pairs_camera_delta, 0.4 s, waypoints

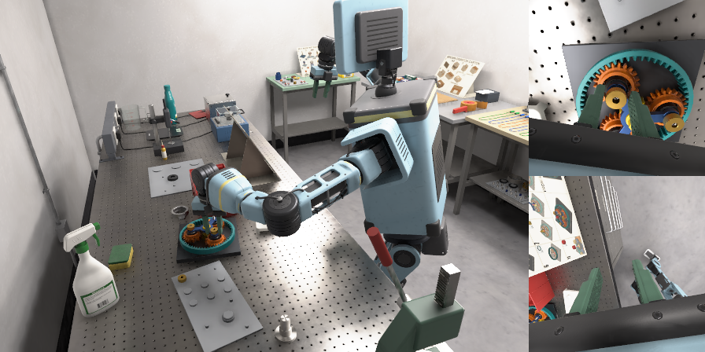R 242 -354 1676, -11 83 54, 94 -9 32, 41. L -171 183 1309, 6 88 46, -99 0 14, 33. Base. Camera 833, -5 -89 -46

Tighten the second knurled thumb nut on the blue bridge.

R: position x=+0 y=+0 z=+0 | L: position x=+0 y=+0 z=+0 rotation rx=-2.6 ry=-44.8 rz=-23.3 | base forward=+0 left=+0 turn_left=+0.0
